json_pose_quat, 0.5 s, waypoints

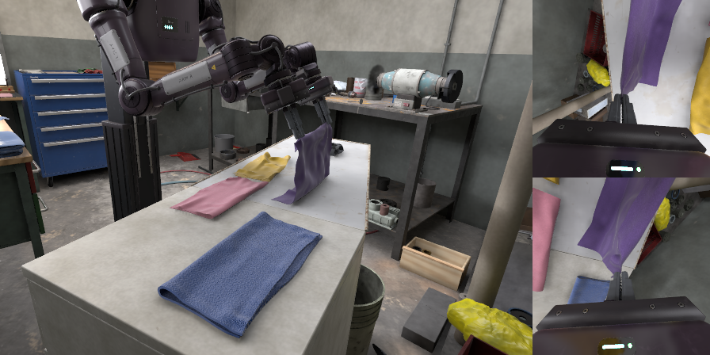R 611 -111 987, 46 0 -89, 77 50 40, 2. L 611 115 987, 46 0 -89, -89 0 -46, 3. Base. Camera 906 -868 1160, -42 84 -34, 89 46 4
{"right": {"position": [0.611, -0.111, 0.987], "rotation": [0.206, 0.486, 0.841, 0.117], "gripper": 0.002}, "left": {"position": [0.611, 0.115, 0.987], "rotation": [0.168, -0.687, 0.687, -0.169], "gripper": 0.003}, "base": [0.000, 0.000, 0.000]}

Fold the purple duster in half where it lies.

{"right": {"position": [0.642, -0.110, 0.952], "rotation": [0.185, 0.489, 0.846, 0.105], "gripper": 0.003}, "left": {"position": [0.642, 0.114, 0.952], "rotation": [0.152, -0.691, 0.691, -0.152]}}
